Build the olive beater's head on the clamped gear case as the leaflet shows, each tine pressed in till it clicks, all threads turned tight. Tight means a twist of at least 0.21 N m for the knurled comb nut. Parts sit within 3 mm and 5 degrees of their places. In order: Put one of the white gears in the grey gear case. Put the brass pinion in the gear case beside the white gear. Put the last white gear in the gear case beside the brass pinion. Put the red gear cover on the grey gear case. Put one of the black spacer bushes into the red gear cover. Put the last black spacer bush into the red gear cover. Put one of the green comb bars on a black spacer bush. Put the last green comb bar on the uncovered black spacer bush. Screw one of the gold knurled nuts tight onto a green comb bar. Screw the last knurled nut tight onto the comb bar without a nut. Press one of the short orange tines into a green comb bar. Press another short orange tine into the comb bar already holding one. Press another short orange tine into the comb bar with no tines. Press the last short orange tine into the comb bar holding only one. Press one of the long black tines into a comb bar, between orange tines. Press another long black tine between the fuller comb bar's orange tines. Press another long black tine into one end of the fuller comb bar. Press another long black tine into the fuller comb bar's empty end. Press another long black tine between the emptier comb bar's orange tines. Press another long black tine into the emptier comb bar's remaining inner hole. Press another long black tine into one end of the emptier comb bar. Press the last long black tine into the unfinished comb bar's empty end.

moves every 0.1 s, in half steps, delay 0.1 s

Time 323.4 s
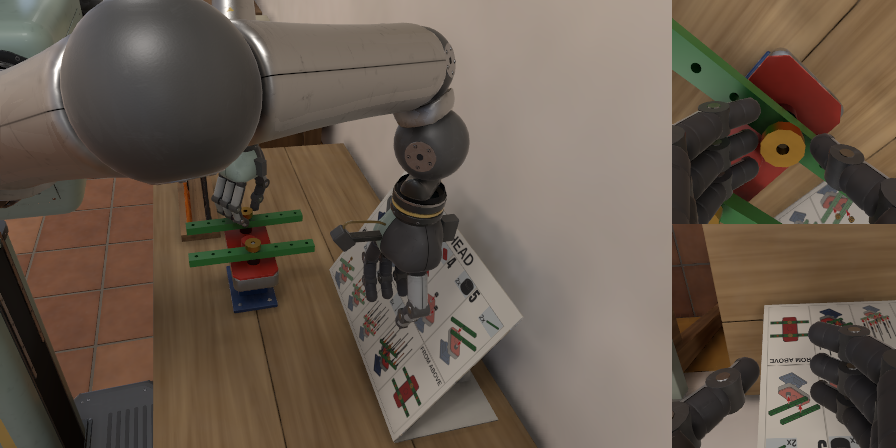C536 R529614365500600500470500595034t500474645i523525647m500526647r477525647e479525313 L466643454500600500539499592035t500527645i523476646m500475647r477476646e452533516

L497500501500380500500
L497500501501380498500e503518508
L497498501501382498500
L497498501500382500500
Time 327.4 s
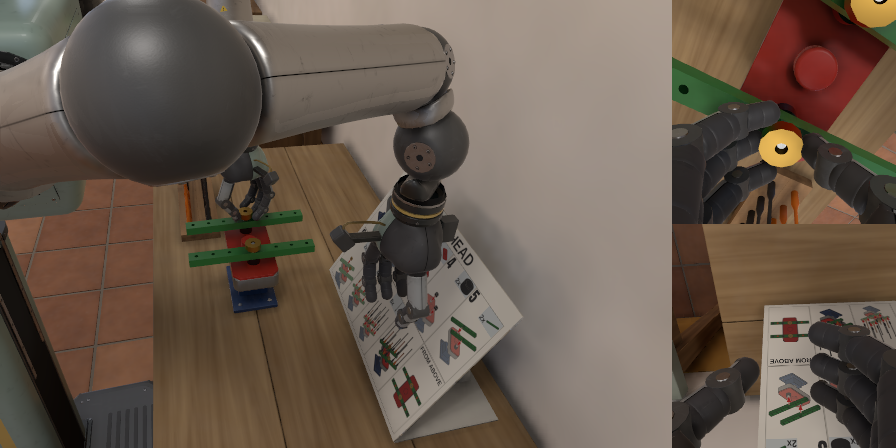C536 R529614365500600500470500595034t500474645i523525647m500526647r477525647e479525314 L465643454500600500418500443023t500519645i523488644m500479647r477489644e449517504

L500498504500570500500
hold
hold
hold
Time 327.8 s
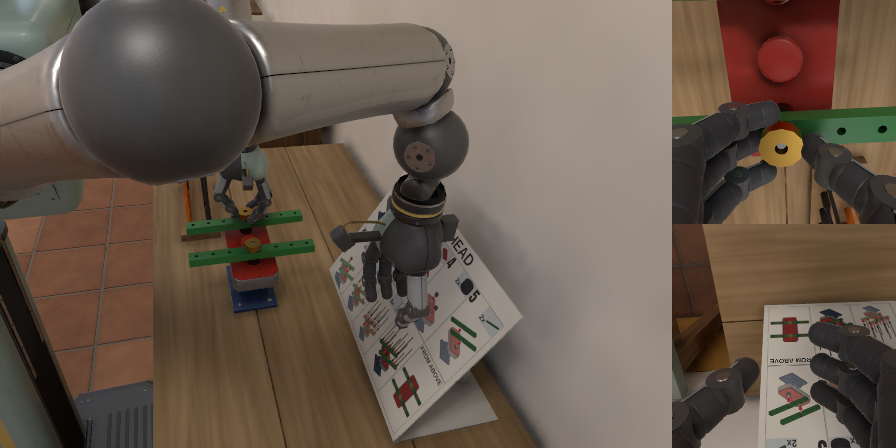C536 R529614365500600500470500595034t500474645i523525647m500526647r477525647e479525314 L465643454499600500402499483023t500519645i523488644m500479647r477489644e449515502

L501498503500496500500t500494498m500506498
L501498503500492500500t500499500m500500501
L501498503501488498500t500501500i500499500m500499500r500499500
L501498503501480498500m500499500
L499500502500442500500t500500499i500498500m500499499r500498500
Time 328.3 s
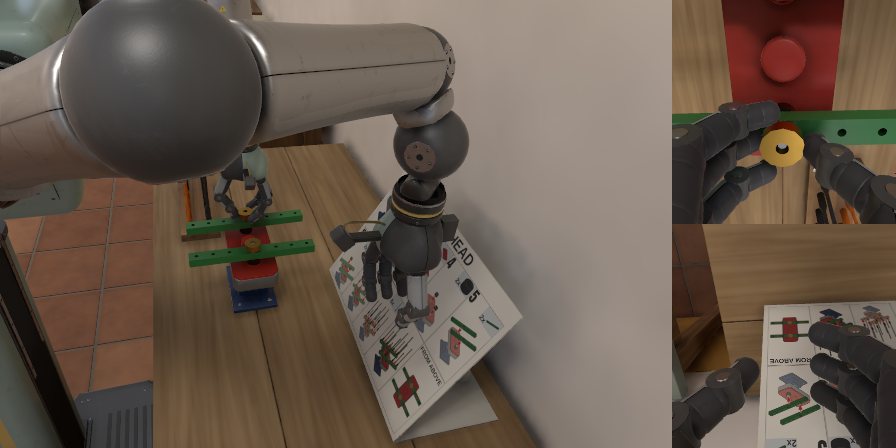C536 R529614365500600500470500595034t500474645i523525647m500526647r477525647e479525314 L465643454500600500402500478025t500521645i523488644m500478648r477489644e449515502

L499500502500402500500t500500499i500498500m500498499r500498500
L499498502500382500500t500504499i500494500m500495499r500494500e502518519
L499498502501380498500t500505499i500491501r500490501
L497500501501382498500t500506500i500491502m500498500r500490502
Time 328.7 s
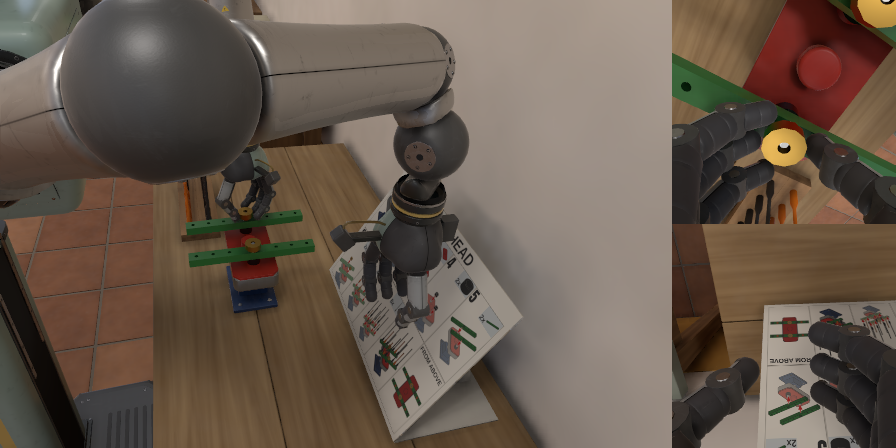C536 R529614365500600500470500595034t500474645i523525647m500526647r477525647e479525314 L466643454499600500433499425030t500523645i523486644m500476647r477486644e450518505

L496500500500380500500t500504500i500493502r500492502e505520518
L497500503500380500500t500500501m500501500
L497498501501380498500i500497501m500501500
L497498501501382498500e503518512
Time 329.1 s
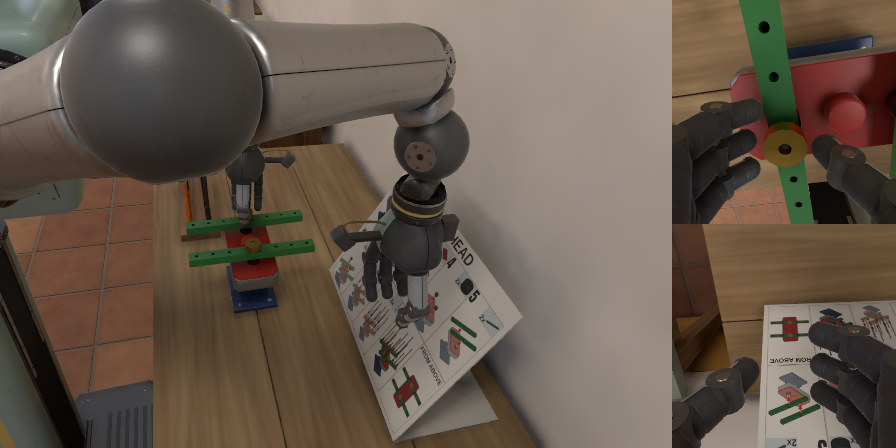C536 R529614365500600500470500595034t500474645i523525647m500526647r477525647e479524313 L466643454499600500517500401037t500528645i523477646m500474647r477477646e450522509

L496500500500382500500t500499500i500499500m500501500r500499500
L497500501500382500500
L497498501500380500500e502518510
L497498501500380500500
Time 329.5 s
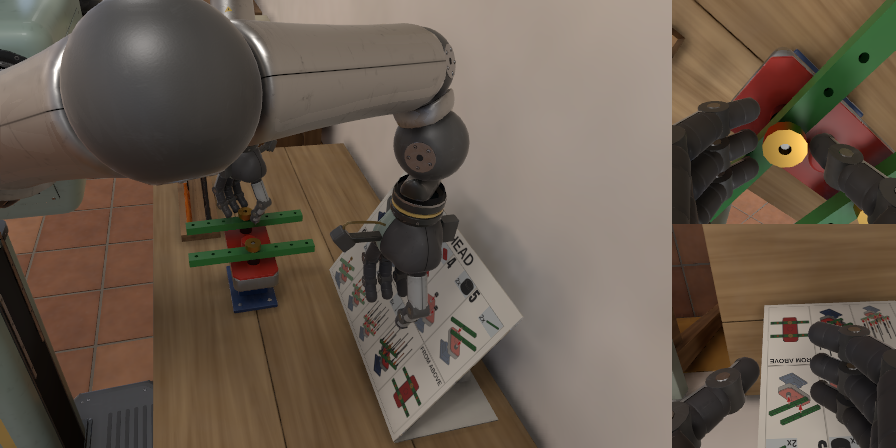C536 R529614365500600500470500595034t500474645i523525647m500526647r477525647e479525313 L466643454500600500587500451035t500527645i523475647m500475647r477475646e451526513

L497498501500378500500
L497500501500382500500e503518508
L497500501500382500500
L497500501502380501500
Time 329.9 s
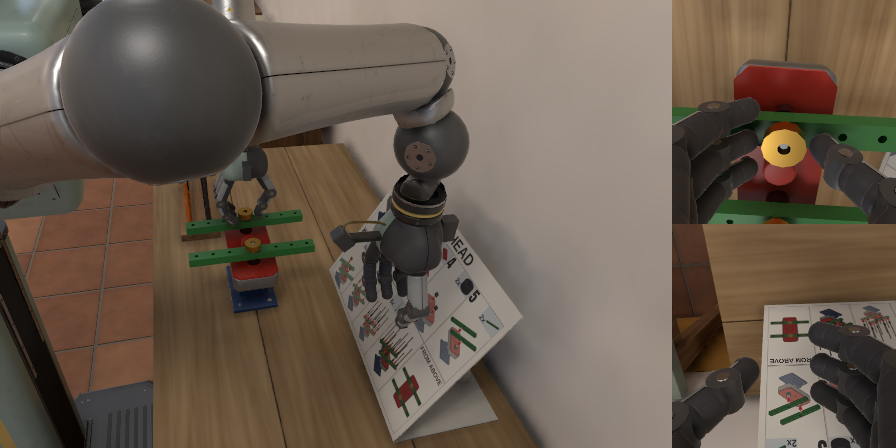C536 R529614365500600500470500595034t500474645i523525647m500526647r477525647e479525313 L466643454500600499593500538034t500527645i523475647m500475647r477475646e451530515

L497500501502380501500e504518506
L497498501501382498500
L497498503501382498500
L497498501500382500500e502518510
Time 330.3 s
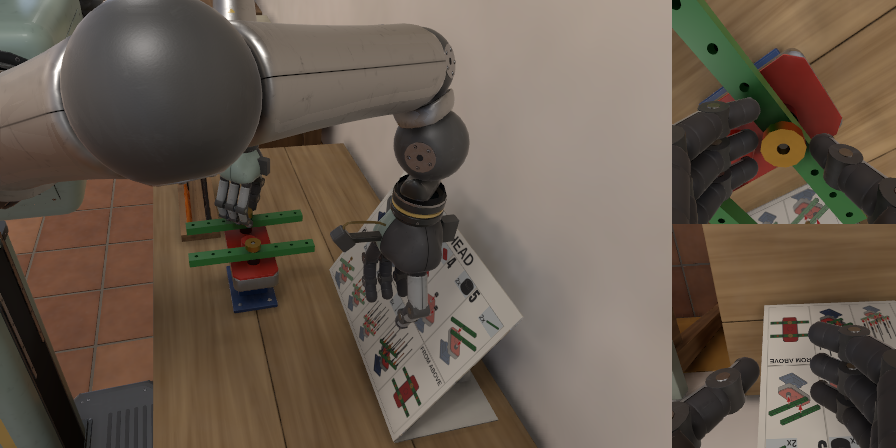C536 R529614365500600500470500595034t500474645i523525647m500526647r477525647e479525313 L466643454500600500528500596034t500527645i523475647m500475647r477475646e452534517

L497500501500380500500
L497500501500382500500e502516505
L497500501500382500500
L497498501501380498500
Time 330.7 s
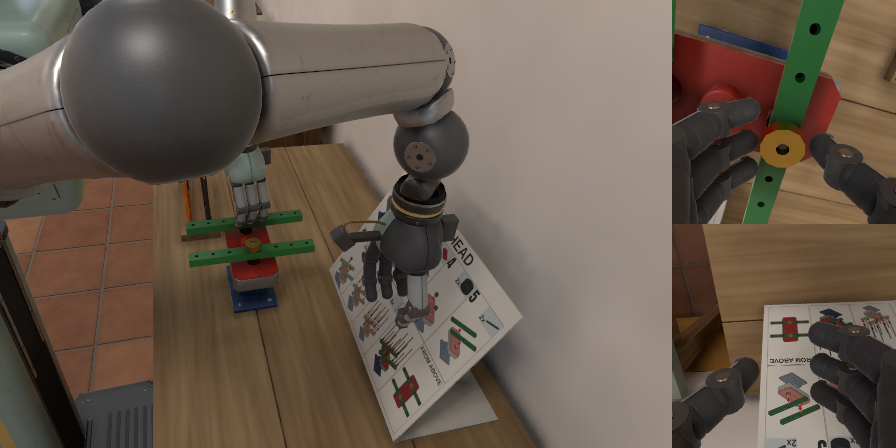C536 R529614365500600500470500595034t500474645i523525647m500526647r477525647e479525313 L466643454500600500443500583034t500527645i523475647m500475647r477475646e452538518

L497498501501390498500e501512503
L497498501500428500500
hold
hold
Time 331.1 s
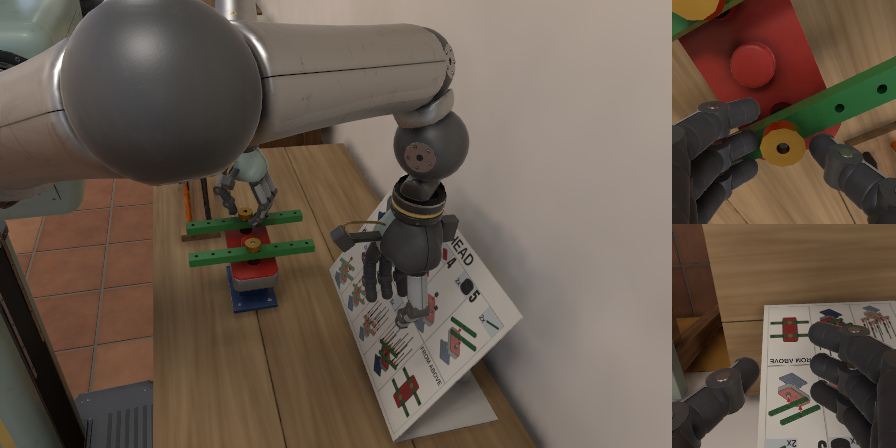C536 R529614365500600500470500595034t500474645i523525647m500526647r477525647e479525313 L466643454500600500402500522034t500527645i523475647m500475647r477475646e452540519

L497500501
hold
hold
L497498501500502500500t500496500i500503500m500504500r500503500
L497498501500506500500t500495500i500505500m500506500r500505500
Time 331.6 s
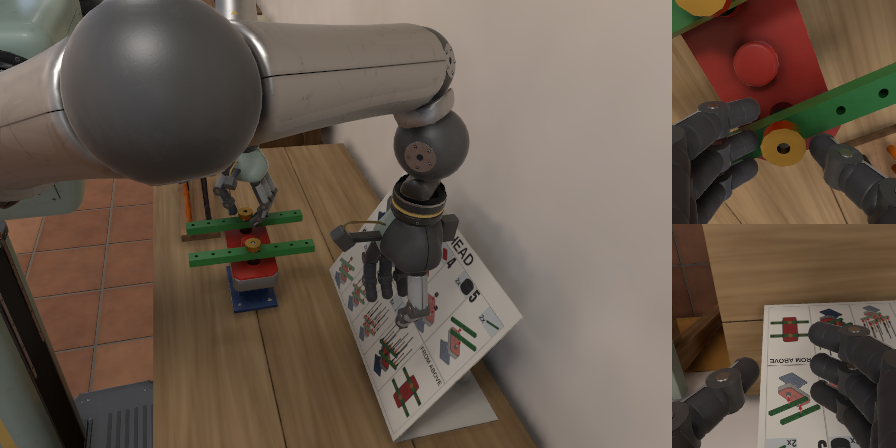C536 R529614365500600500470500595034t500474645i523525647m500526647r477525647e479525313 L466643454500600500402500521034t500527645i523475647m500475647r477475646e452540519

L497498501500510500500t500495500
L497500501500520500500t500495500i500505500m500506500r500505500
L497500501500558500500t500499500i500505500m500500499r500505500
L497500501500598500500m500500499r500505500e500486496
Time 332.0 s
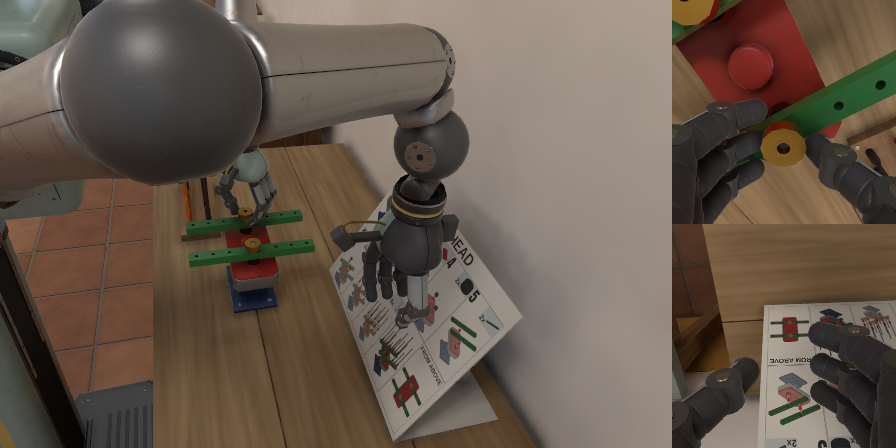C536 R529614365500600500470500595034t500474645i523525647m500526647r477525647e479525313 L466643454500600500406499534027t500523645i523481647m500478647r477481646e452540519

L497498501498616499500t500495498i500501499m500504498r500501499
L497498501498618499500t500490497i500502499m500507499r500502499e497484497
L497498501500620500500t500486495i500504498m500509498r500503498
L497498501500618500500e500482491
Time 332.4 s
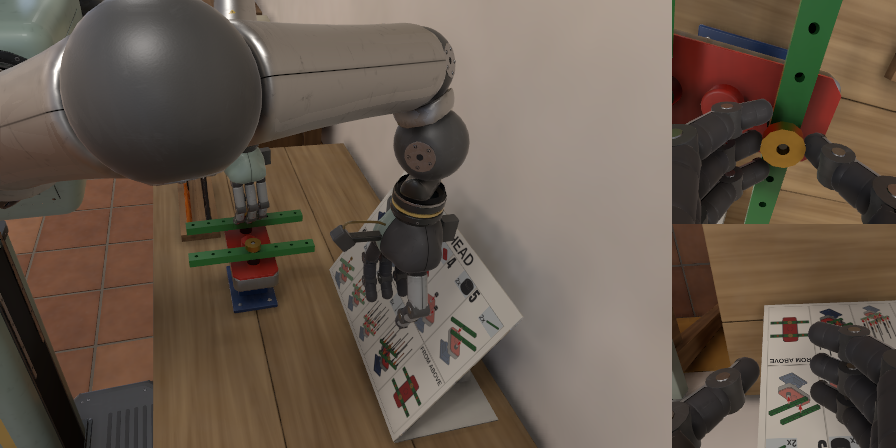C536 R529613365500600500470500595034t500474645i523525647m500526647r477525647e479525313 L466643454500600500464500593025t500521645i523484646m500478647r477484646e452537518

L497498501500618500500m500511497r500503499
L498498499500620500500i500502500e499480488
L498498499500622500500
L496498500500620500500r500501500
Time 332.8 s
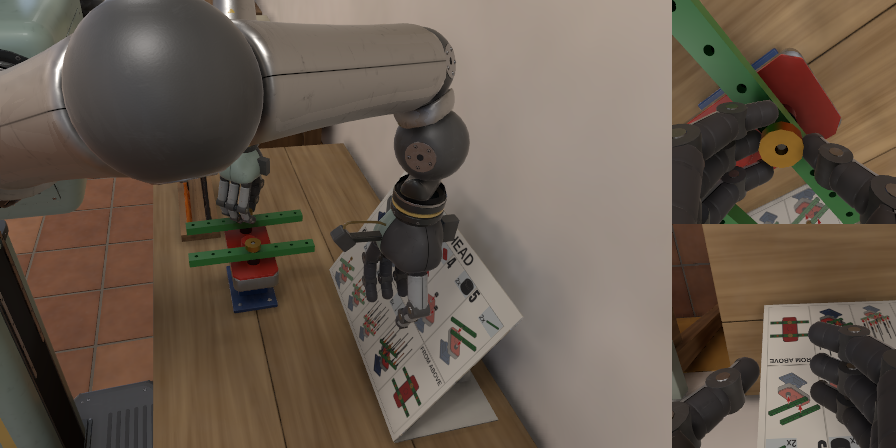C536 R529614365500600500470500595034t500474645i523525647m500526647r477525647e479525313 L466643454500600500550500587024t500520645i523487645m500478647r477487644e452533516

L496498500500620500500e498484490
L496498500499618502500
L496498500500618500500e499482488
L495498502500618500500
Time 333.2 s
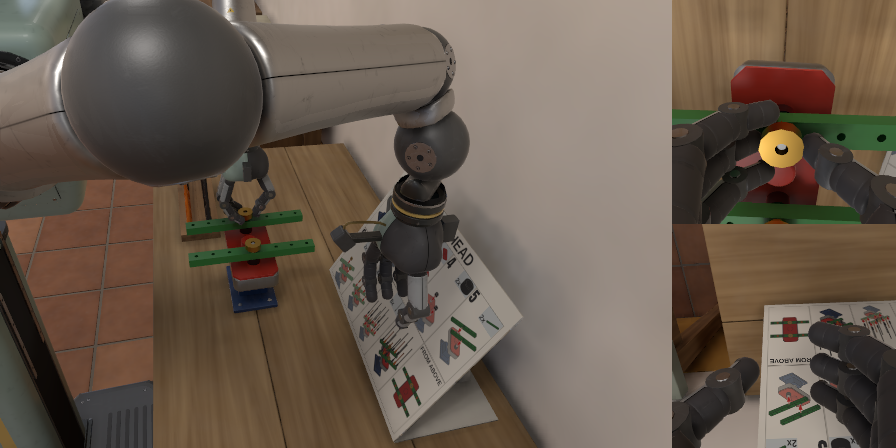C536 R529614365500600500470500595034t500474645i523525647m500526647r477525647e479525313 L466643454500600500599500515024t500520645i523488645m500478647r477487644e451530514

L495498502500620500500
L495498502500620500500e498480486
L495498502500620500500
L494498504500618500500
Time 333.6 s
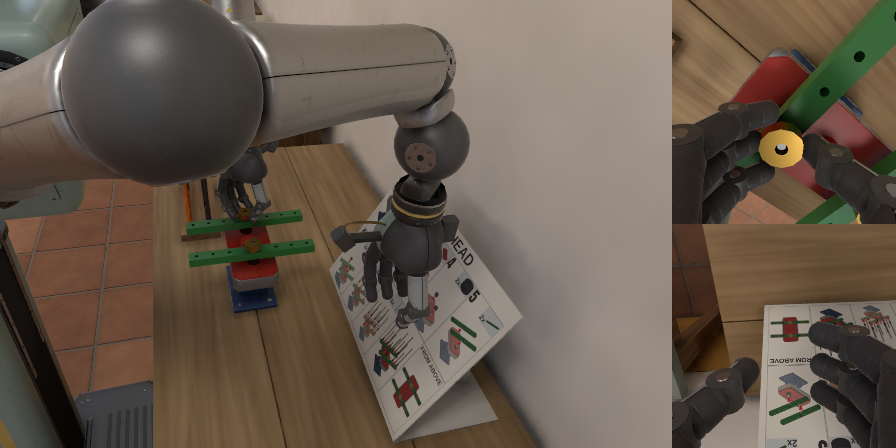C536 R529614365500600500470500595034t500474645i523525647m500526647r477525647e479525313 L466643454500600500573500432024t500520645i523488645m500478647r477488644e451525512

L496498505500618500500e497482488
L496498505500620500500
L496498505500620500500e496480485
L497498505500618500500
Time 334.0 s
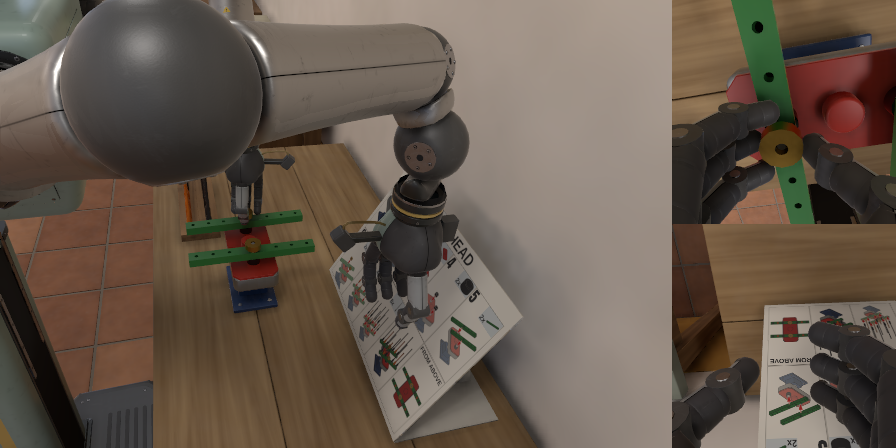C536 R529614365500600500470500595034t500474645i523525647m500526647r477525647e479525313 L466643454500600500493500400024t500520645i523488645m500478647r477488644e450522508

L497498505500620500500e497480483
L498498504500618500500
L500498504500620500500
L500498504500610500500e495482482
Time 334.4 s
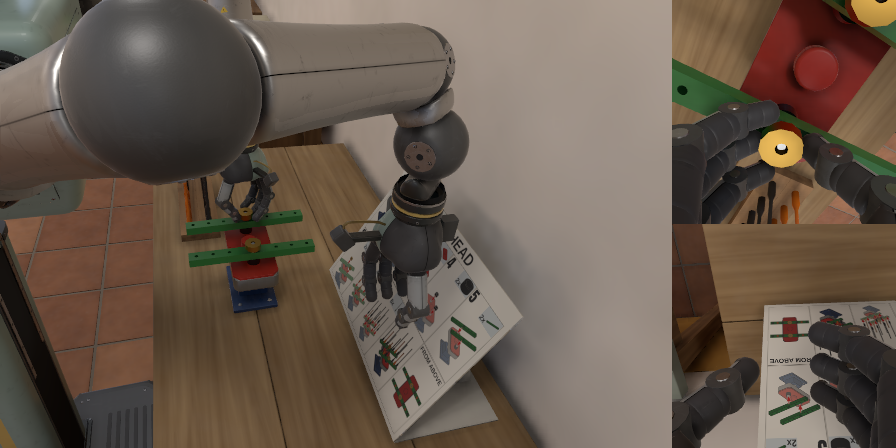C536 R529614365500600500470500595034t500474645i523525647m500526647r477525647e479525314 L465644454500600500417500444024t500520645i523488645m500478647r477488644e450517504

L500498504500568500500
L501498503500524500500
Lm500512496
hold
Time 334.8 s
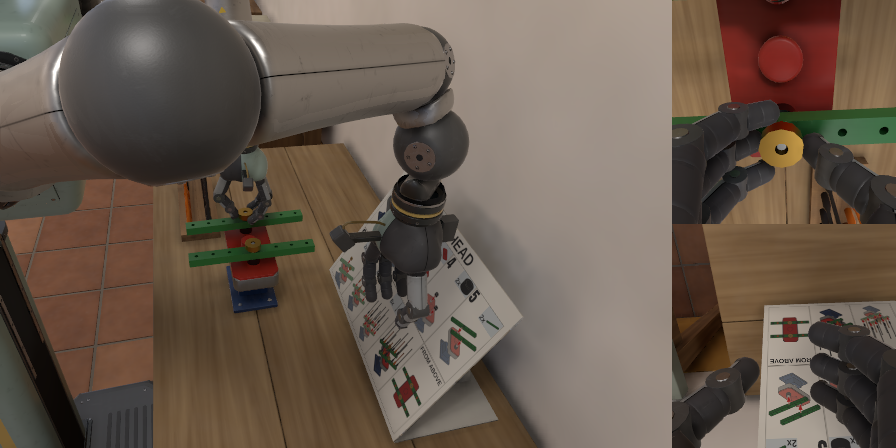C536 R529614365500600500470500595034t500474645i523525647m500526647r477525647e479525314 L465644454500600501402500483024t500520645i523488645m500478647r477488644e449515501

Lt500491497m500509498
L501498503500496500500t500497499m500503499
L501498503500494500500t500501500m500499500
L501498503500490500500i500499500r500499500
L499498502500478500500i500498500m500499500r500498500
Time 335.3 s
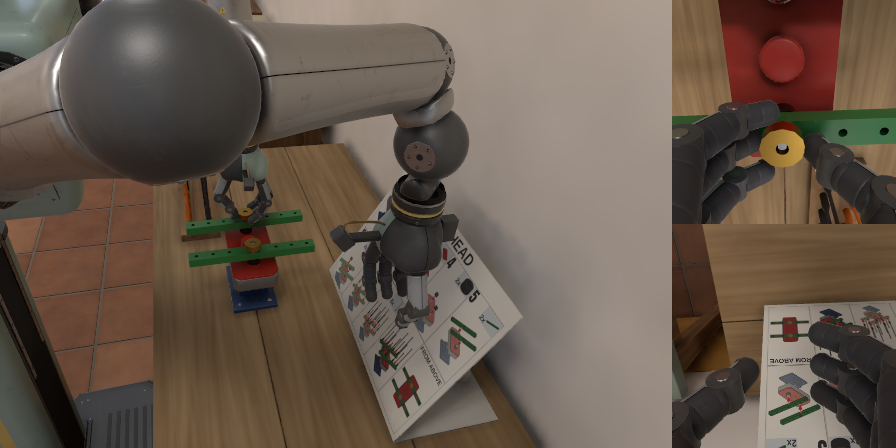C536 R529614365500600500470500595034t500474645i523525647m500526647r477525647e479525314 L465644454499600501402499481025t500521645i523488645m500478647r477488644e449515502

L499498502500440500500t500500499m500498500
L499498502501402498500t500502499i500496500m500496500r500496500
L497498501501386498500t500505500i500492501m500495500r500492501e503516517
L497500501500382500500t500505500i500491502m500498500r500491502
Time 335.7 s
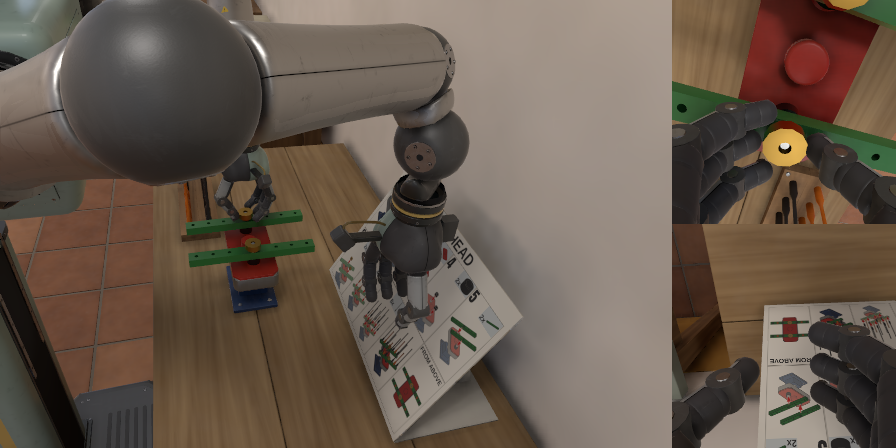C536 R529614365500600500470500595034t500474645i523525647m500526647r477525647e479525313 L466643454499600500419500442029t500523645i523486645m500476647r477486644e450517504

L497500501500380500500t500505500i500492501r500492502
L497500501501380498500t500501500i500495501m500501500e505520518
L497498503501380498500i500497500
L496498500500380500500e502516514
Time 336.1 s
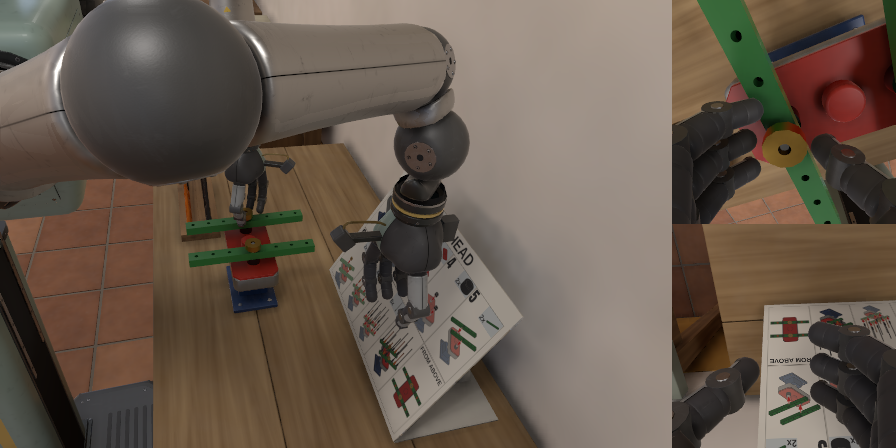C536 R529614365500600500470500595034t500474645i523525647m500526647r477525647e479525313 L466643454500600500494500400036t500528645i523477646m500474647r477477646e450521508

L496500500500380500500r500499500
L497500501500382500500
L497500501500380500500e503520512
L499498502501382498500
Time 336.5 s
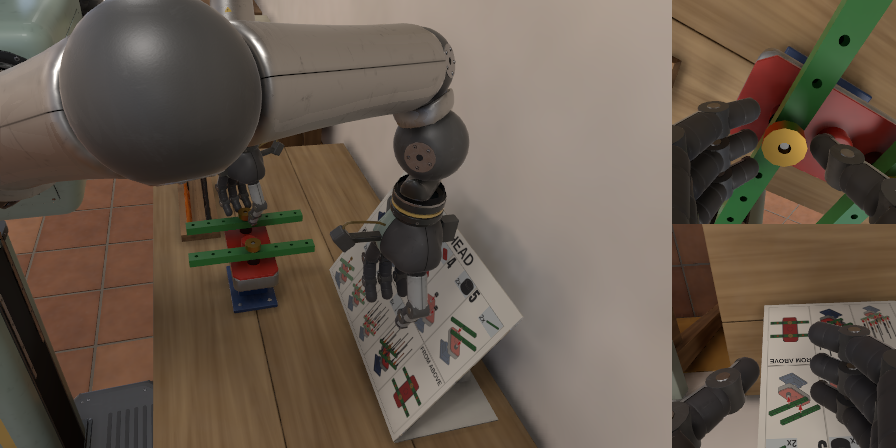C536 R529614365500600500470500595034t500474645i523525647m500526647r477525647e479525313 L466643454500600499574500433035t500527645i523475646m500474647r477476647e451526512

L497498501503380499500
L497498501500380500500e503518508
L497500501500378500500
L497500501500380500500
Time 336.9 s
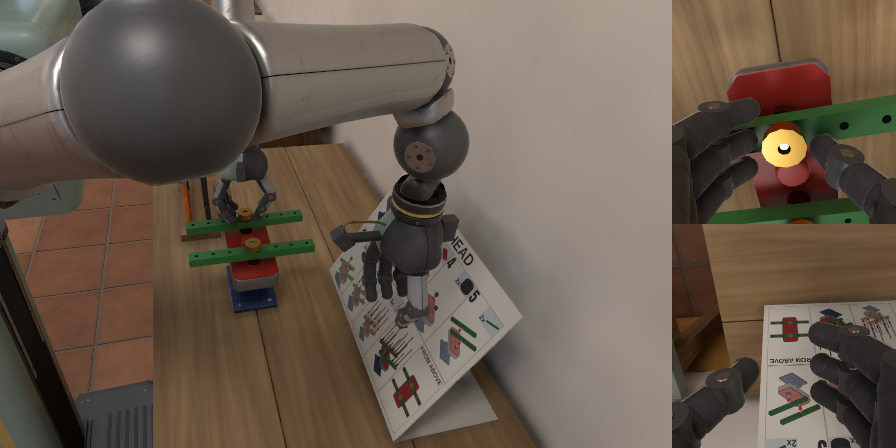C536 R529614365500600500470500595034t500474645i523525647m500526647r477525647e479525313 L466643454500600500599500516035t500527645i523475646m500474647r477475647e451529514

L497500501500382500500e502518510
L497498503500380500500
L497498501501382498500
L497500501501380498500e504516506
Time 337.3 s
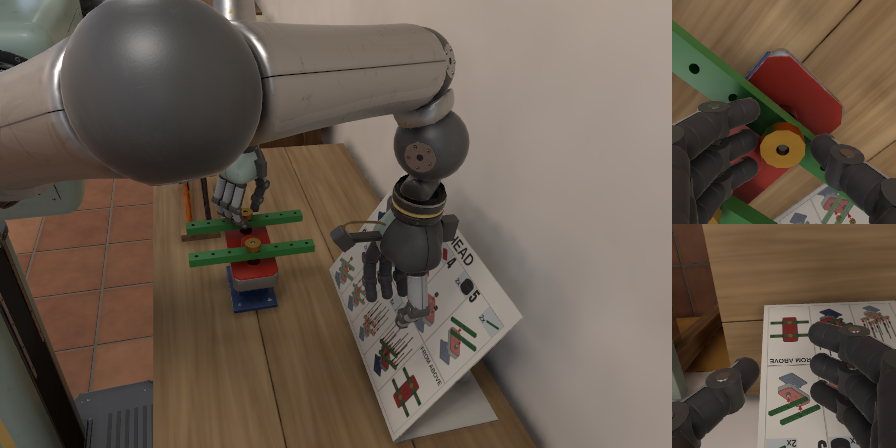C536 R529614365500600500470500595034t500474645i523525647m500526647r477525647e479525313 L466643454500600500549500587035t500527645i523475646m500474647r477475647e451533516

L497498501500382500500
L497498501500380500500
L497500501500382500500e502518505
L497500501500382500500
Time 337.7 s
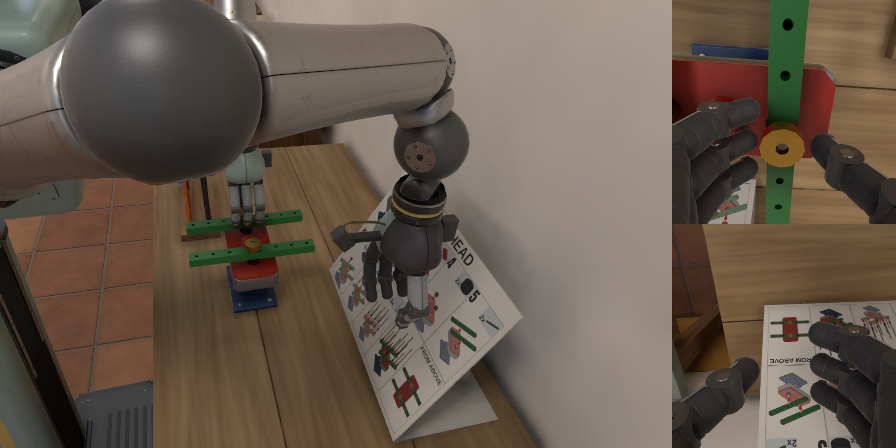C536 R529614365500600500470500595034t500474645i523525647m500526647r477525647e479525313 L466643454500600500462500593035t500527645i523475646m500474647r477475647e452537518

L497498501500382500500
L497498501501388498500e501516507
L497500501500430500500
L497500501500476500500
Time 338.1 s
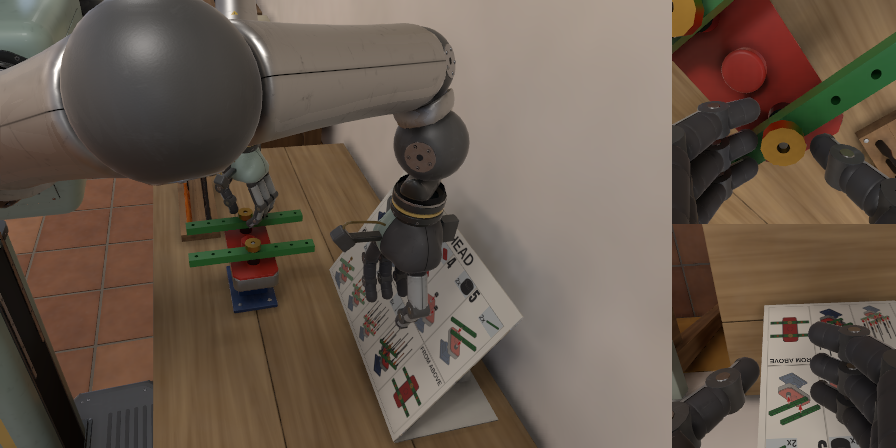C536 R529614365500600500470500595034t500474645i523525647m500526647r477525647e479525313 L466643454500600500405500531035t500527645i523475646m500474647r477475647e452541520

hold
L497498501
Lt500499500i500501500m500503500r500502500
L497498501500504500500t500495500i500504500m500506500r500505500
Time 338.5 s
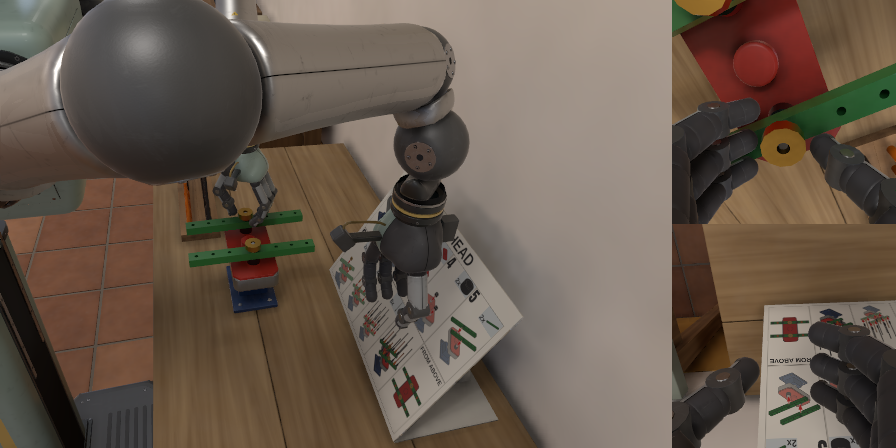C536 R529614365500600500470500595034t500474645i523525647m500526647r477525647e479525313 L466643454500600500402500520035t500527645i523475646m500474647r477475647e452541520

L497498501500506500500t500492500
L497498501500510500500t500496500i500504500m500506500r500505500
L497500501500520500500t500495500i500504500m500501499r500505500
L497500501500558500500t500501500i500504500r500505500e500490496
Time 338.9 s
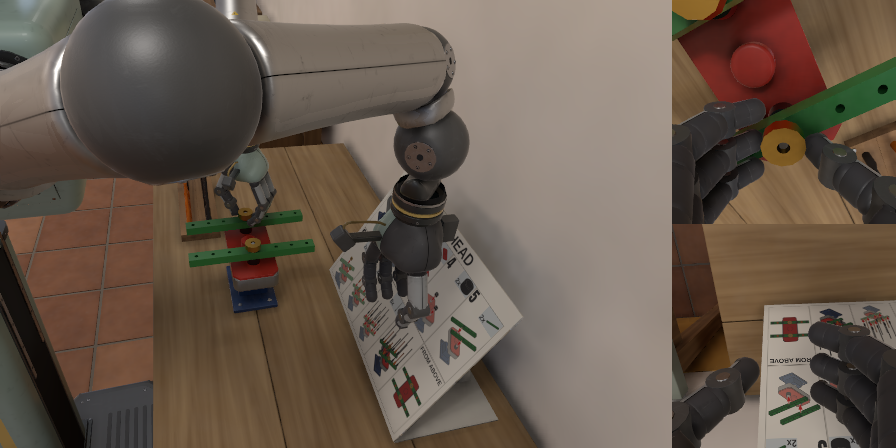C536 R529614365500600500470500595034t500474645i523525647m500526647r477525647e479525313 L466643454500600500404499526026t500522645i523479646m500479647r477480647e452541519

L497498501500598500500i500504500m500500499
L497498501498616499500t500497499i500500499m500503499r500501499e497482497
L497500501498616499500t500491497i500501499m500506499r500502499
L497500501500618500500t500486495i500503498m500509498r500504498
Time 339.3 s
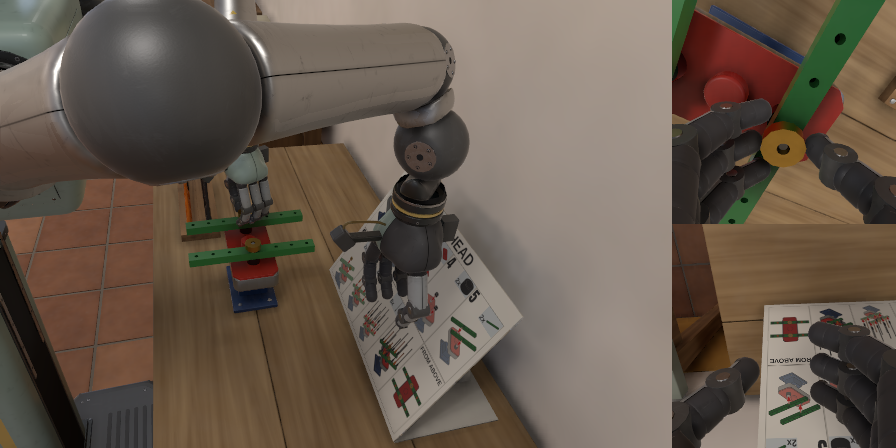C536 R529613365500600500470500595034t500474645i523525647m500526647r477525647e479525313 L466643454500600500444500583027t500522645i523483646m500478647r477484646e452538518

L497500501500620500500i500504499e500482491
L497498501500620500500m500509498
L498498499500620500500
L498498499499618502500t500490497m500510497r500501500e498484490
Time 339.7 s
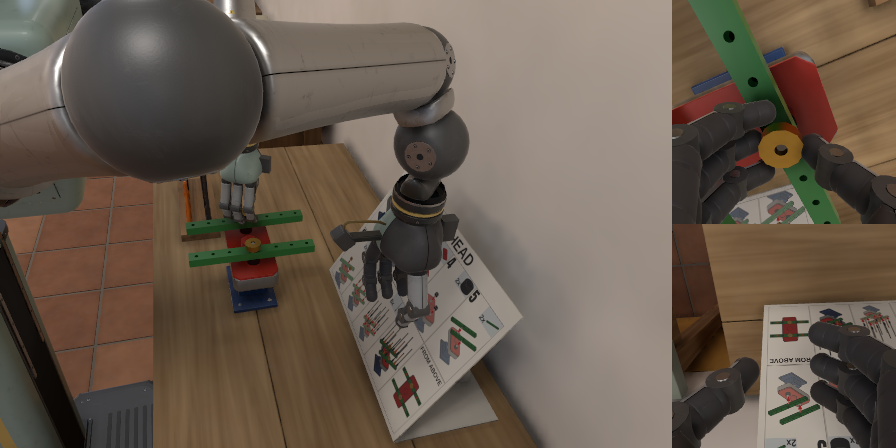C536 R529614365500600500470500595034t500474645i523525647m500526647r477525647e479524313 L466644455501600500530500595023t500519644i523486645m500479647r477488645e452534517

L496498498499620502500i500501500r500501500
L496498500500620500500
L496498500500620500500t500489496e499482488
L496498500500618500500i500501500r500501500
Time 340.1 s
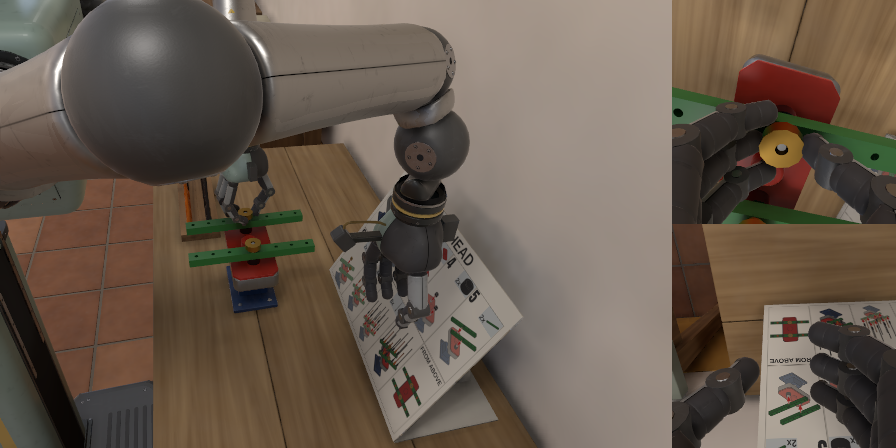C536 R529614365500600500470500595034t500474645i523525647m500526647r477525647e479525313 L466644454500600500593500536023t500519644i523487645m500479647r477489645e451531515

L495498502500620500500m500510497e499480488
L495498502498620499500
L495498502500620500500e498482490
L495498502500620500500
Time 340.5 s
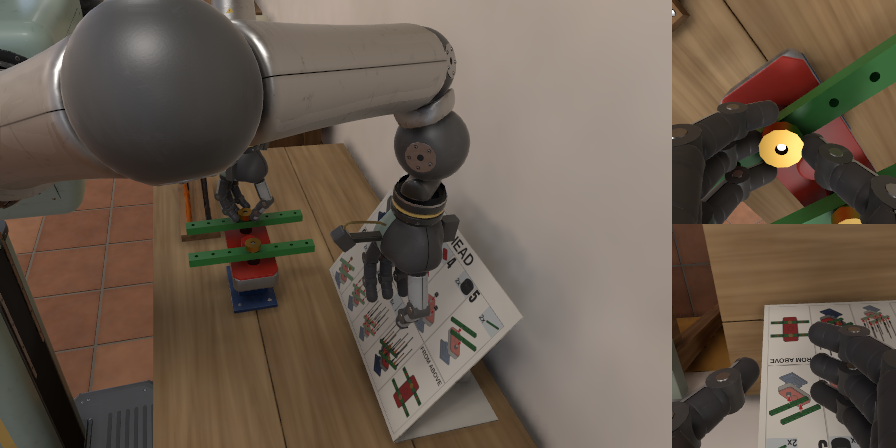C536 R529614365500600500470500595034t500474645i523525647m500526647r477525647e479524313 L466644454500600499587499450023t500519644i523487645m500479647r477489645e451527513

L495498502500618500500e498480486
L496498505500618500500
L496498505500620500500m500511497
L496498505500620500500e497480483
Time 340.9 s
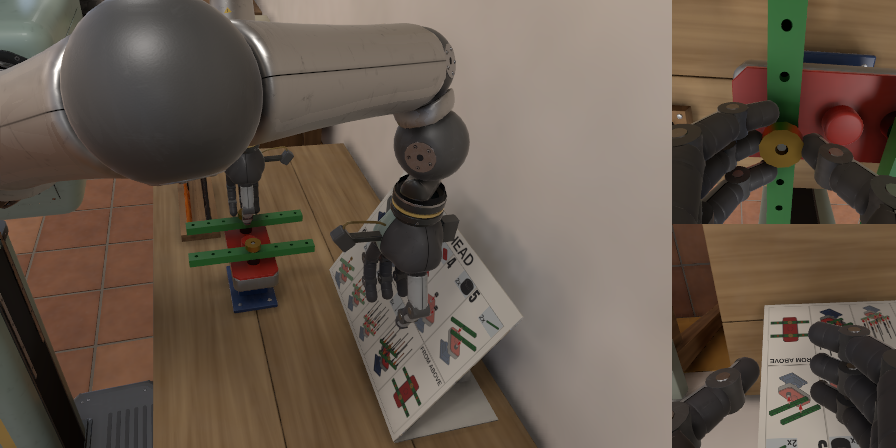C536 R529614365500600500470500595034t500474645i523525647m500526647r477525647e479525313 L466644454500600500515500401023t500519644i523487645m500479647r477489645e451523509

L497498505500618500500
L497498505500618500500
L498498504500618500500e496480480
L498498504500620500500
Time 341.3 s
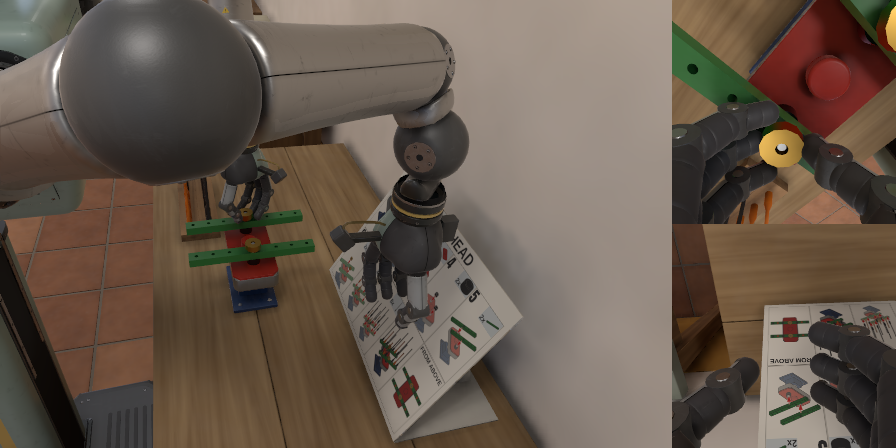C536 R529614365500600500470500595034t500474645i523525647m500526647r477525647e479525313 L465644454500600500432500426023t500519644i523487645m500479647r477489645e450519506

L500498504500610500500
L500498504500568500500
L500498504500526500500
hold
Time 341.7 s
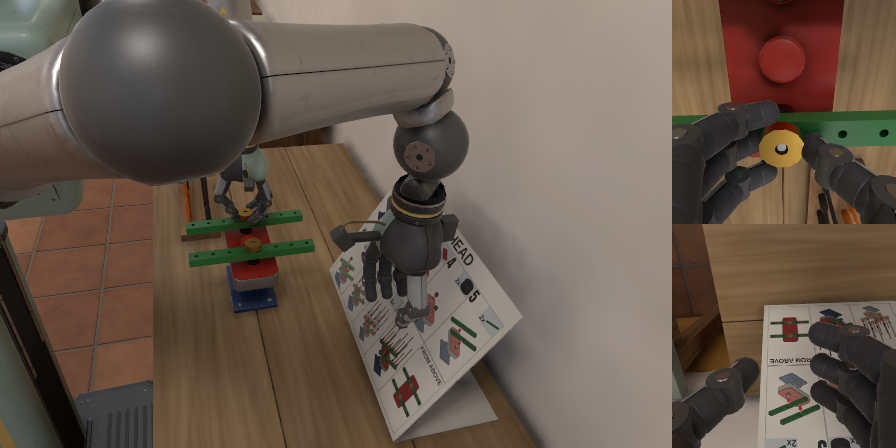C536 R529614365500600500470500595034t500474645i523525647m500526647r477525647e479525314 L465644454499600500402499482023t500519644i523487645m500479647r477489645e449516502

hold
L501496503500496500500t500491497m500508498
L501496503500492500500t500497499m500503499
L501498503501488498500t500501500m500499500
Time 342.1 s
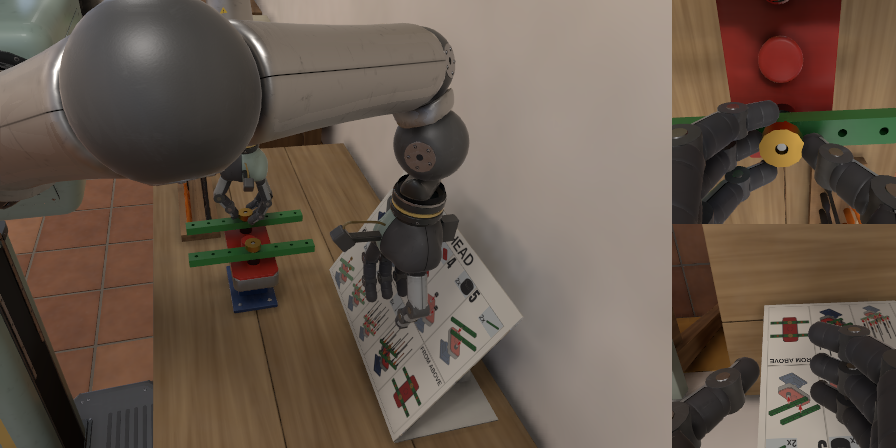C536 R529614365500600500470500595034t500474645i523525647m500526647r477525647e479525314 L465644454499600500402499482023t500520644i523487645m500479647r477489645e449516502

L501498503501478498500i500499500r500499500
L499498502500442500500i500498500m500499500r500498500e502508510
L499498502498402499500t500500499m500499500
L499498502501384498500t500502499i500496500m500497500r500496500e504518520
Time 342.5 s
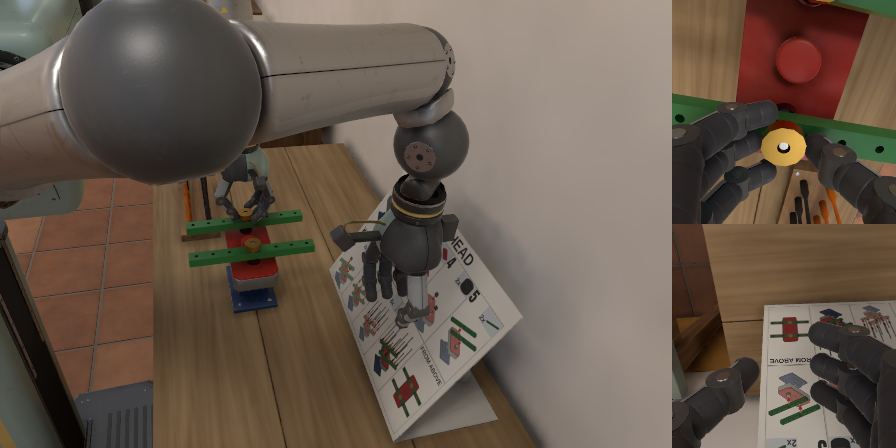C536 R529614365500600500470500595034t500474645i523525647m500526647r477525647e479525314 L466644454499600500413499451027t500522645i523486645m500478647r477488645e450516503

L497500501501382498500t500505500i500492501m500495500r500491501
L497500501500380500500t500505500i500491502m500496500r500489502e504518515
L497500501500380500500m500499500
L497498503500380500500t500501500i500495501r500494501
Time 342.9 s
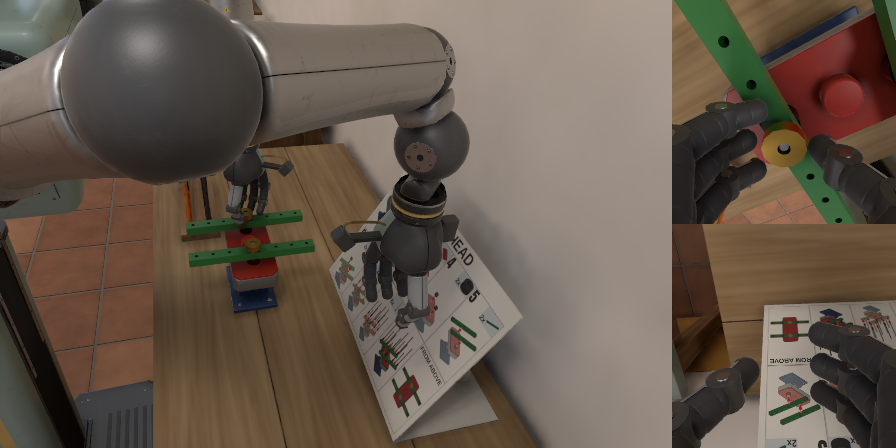C536 R529614365500600500470500595034t500474645i523525647m500526647r477525647e479525313 L466644454500600500483500401035t500526645i523479646m500474647r477480646e450520507

L496498500500380500500
L497500501500382500500r500498500e503520512
L497500501500382500500i500499500
L497498501503382499500e504516511
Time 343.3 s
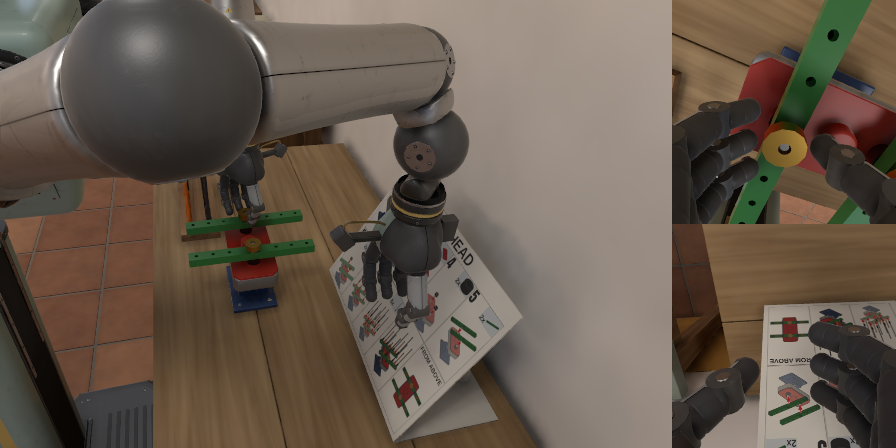C536 R529614365500600500470500595034t500474645i523525647m500526647r477525647e479525313 L466644454500600499566500425035t500527645i523476646m500474647r477476646e451525511

L497498501502380501500
L497500501500380500500e502518510
L497500501501382498500
L497498501501380498500
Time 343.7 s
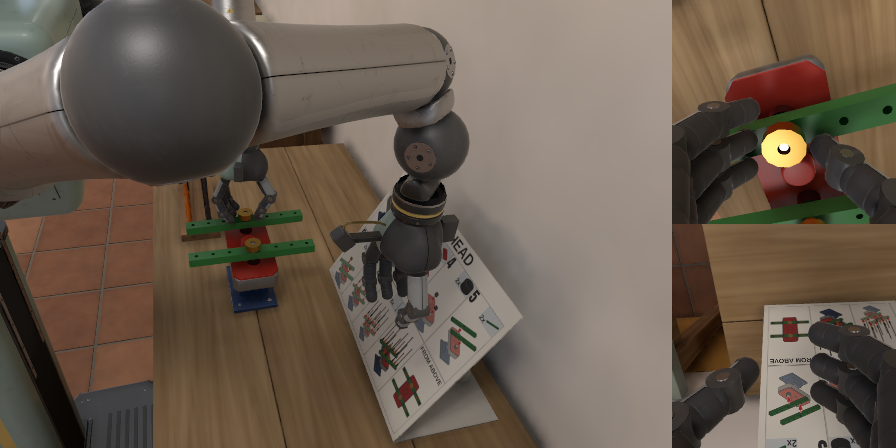C536 R529614365500600500470500595034t500474645i523525647m500526647r477525647e479525313 L466644454500600500600500505035t500527645i523475646m500474647r477475646e451529514

L497498501500382500500e502518510
L497500501500380500500
L497500501500382500500
L497498501500380500500e502518510
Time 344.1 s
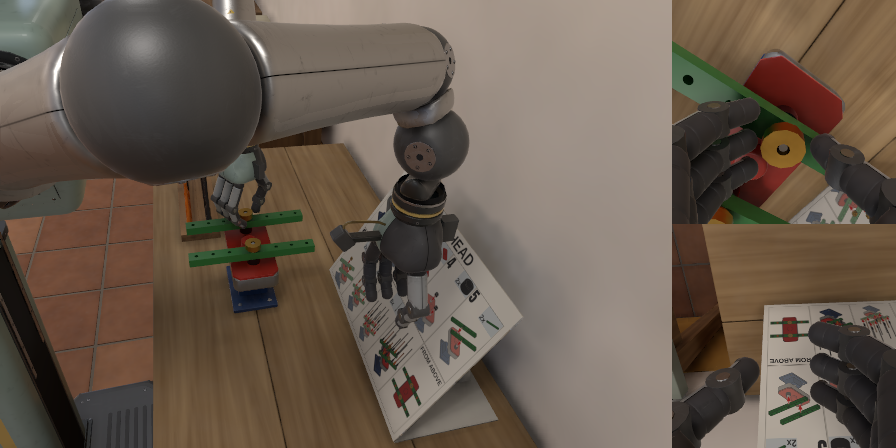C536 R529614365500600500470500595034t500474645i523525647m500526647r477525647e479525313 L466644454500600500559500581035t500527645i523475646m500474647r477475646e452533516

L497498503500380500500
L497498501501380498500e502514505
L497500501501380498500
L498500499500382500500
